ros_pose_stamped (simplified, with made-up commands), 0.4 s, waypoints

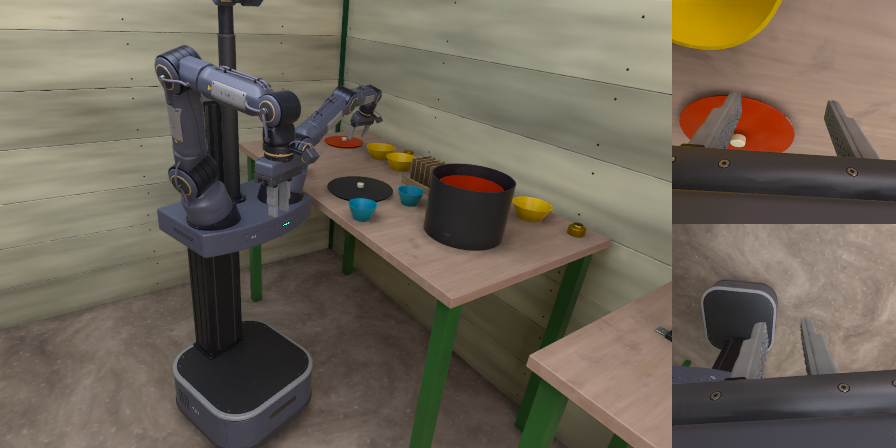R 480 -253 247, 0 0 -100, 18 -98 0, 30. L -144 825 93, -34 5 -94, -17 -99 1, 76. Base. Camera 1179 -897 681, -57 69 -44, 75 66 6
right_pose: {position: {x: 0.4797, y: -0.2533, z: 0.2472}, orientation: {x: -0.996, y: -0.092, z: 0.001, w: 0.001}}
right_gripper: {position: 0.0296}
left_pose: {position: {x: -0.1442, y: 0.8249, z: 0.0926}, orientation: {x: -0.981, y: 0.085, z: 0.175, w: 0.011}}
left_gripper: {position: 0.0756}
base: {forward: 0.0000, left: 0.0000, turn_left: 0.000}

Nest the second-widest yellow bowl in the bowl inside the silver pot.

right_pose: {position: {x: 0.4799, y: -0.2536, z: 0.2471}, orientation: {x: -0.996, y: -0.092, z: 0.002, w: 0.001}}
left_pose: {position: {x: -0.1439, y: 0.8249, z: 0.0927}, orientation: {x: -0.981, y: 0.085, z: 0.175, w: 0.012}}
base: {forward: -0.0306, left: 0.0291, turn_left: -0.139}
